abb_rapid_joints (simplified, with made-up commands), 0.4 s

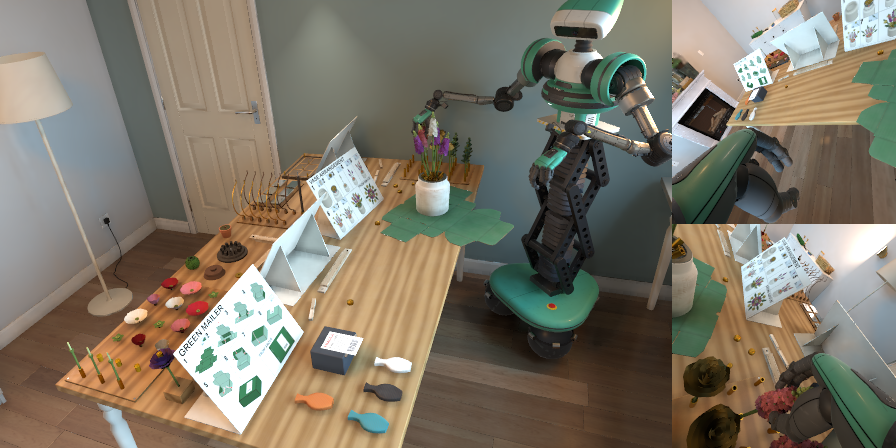R joints -1 39 34 76 55 -68 -38, 392 -605 214, 0 0 -100, 100 0 0, 26, tips 15 27 125, 24 67 126, 6 68 126, -10 40 66, -22 39 59. L joints -5 48 6 126 39 -79 23, 418 319 325, 0 0 -100, -100 0 0, 28, tips 15 -25 124, 24 -68 126, 6 -69 125, -10 -40 66, -21 -39 60. Torso joints 448. Base. Camera 1609 1595 1152, -26 -83 -50, -93 35 -9
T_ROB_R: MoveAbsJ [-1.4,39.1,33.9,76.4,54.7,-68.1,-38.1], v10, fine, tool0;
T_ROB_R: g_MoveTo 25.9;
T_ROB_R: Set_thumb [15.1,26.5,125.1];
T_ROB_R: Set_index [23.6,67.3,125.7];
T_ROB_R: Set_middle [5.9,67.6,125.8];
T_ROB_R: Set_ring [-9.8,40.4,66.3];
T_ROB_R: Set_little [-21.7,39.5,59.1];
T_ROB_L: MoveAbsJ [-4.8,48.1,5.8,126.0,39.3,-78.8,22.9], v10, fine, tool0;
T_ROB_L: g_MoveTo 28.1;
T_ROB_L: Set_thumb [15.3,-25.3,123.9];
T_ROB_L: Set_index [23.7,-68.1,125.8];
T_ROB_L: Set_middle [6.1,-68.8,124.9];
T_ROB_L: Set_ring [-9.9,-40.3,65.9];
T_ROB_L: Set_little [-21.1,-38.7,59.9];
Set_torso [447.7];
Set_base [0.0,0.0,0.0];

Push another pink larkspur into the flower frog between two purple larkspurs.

T_ROB_R: MoveAbsJ [-1.4,39.1,34.0,76.4,54.7,-68.2,-38.1], v10, fine, tool0;
T_ROB_R: g_MoveTo 8.3;
T_ROB_R: Set_thumb [17.0,46.8,118.7];
T_ROB_R: Set_index [22.8,58.7,123.9];
T_ROB_R: Set_middle [5.9,59.0,122.7];
T_ROB_R: Set_ring [-9.8,40.4,63.3];
T_ROB_R: Set_little [-20.7,39.5,57.1];
T_ROB_L: Set_thumb [15.4,-25.4,123.9];
T_ROB_L: Set_index [23.7,-68.0,125.8];
T_ROB_L: Set_ring [-10.0,-41.2,66.0];
T_ROB_L: Set_little [-20.8,-38.6,60.0];
Set_base [0.0,0.1,0.0];
